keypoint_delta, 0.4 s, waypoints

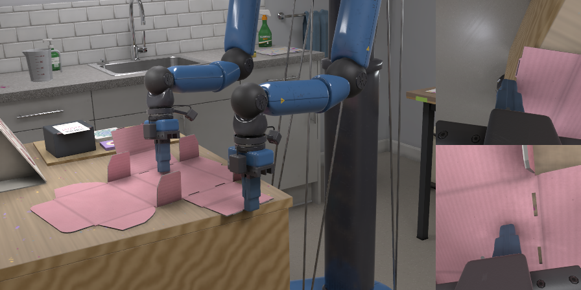R -165 467 1412, 0 97 -23, -63 18 76, 0. L 47 472 1144, -2 100 -7, -62 4 78, 0. Base. Camera 484, -2 28 96, 100 5 0

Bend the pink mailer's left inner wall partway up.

R499508500500500501500500501 L513486482467493540472503534 B500500500
